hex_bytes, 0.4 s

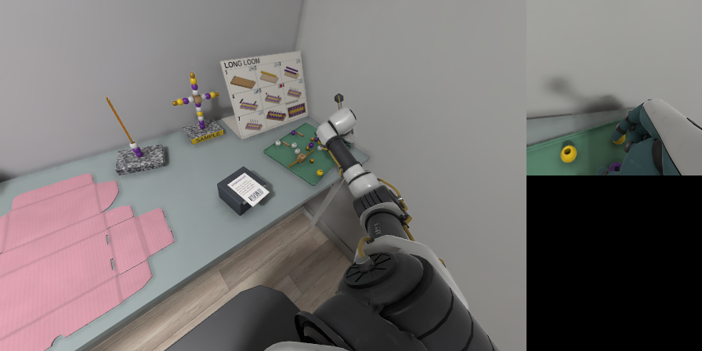R 373 471 678, -13 83 53, 98 4 18, 22, tips 15 21 124, 15 73 125, 7 43 74, -10 41 66, -21 40 60. Base. Head -35 41. Camera 534, 6 75 66, 100 -8 0

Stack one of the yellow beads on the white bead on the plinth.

713A1A95472F87F86EC3C800800800800800800800800800800800800800800800800800800800800
